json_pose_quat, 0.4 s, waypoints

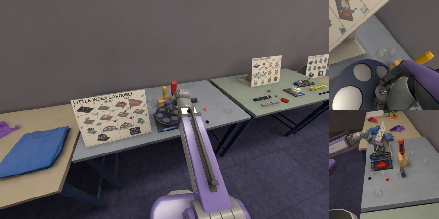R 621 93 97, 0 -4 -100, 87 50 -2, 28, tips 16 25 122, 25 67 123, 8 68 124, -8 28 65, -17 31 57. Base. Camera 40 165 644, 74 -6 -67, -8 -100 0
{"arm": {"position": [0.621, 0.093, 0.097], "rotation": [0.010, 0.500, 0.866, -0.015], "gripper": 0.028, "thumb": [0.016, 0.025, 0.122], "index": [0.025, 0.067, 0.123], "middle": [0.008, 0.068, 0.124], "ring": [-0.008, 0.028, 0.065], "little": [-0.017, 0.031, 0.057]}, "base": [0.000, 0.000, 0.000]}

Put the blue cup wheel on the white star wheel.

{"arm": {"position": [0.620, 0.093, 0.098], "rotation": [0.009, 0.499, 0.866, -0.015], "gripper": 0.037, "thumb": [0.016, 0.019, 0.122], "index": [0.024, 0.074, 0.123], "middle": [0.007, 0.075, 0.123], "ring": [-0.008, 0.028, 0.068], "little": [-0.017, 0.032, 0.059]}}
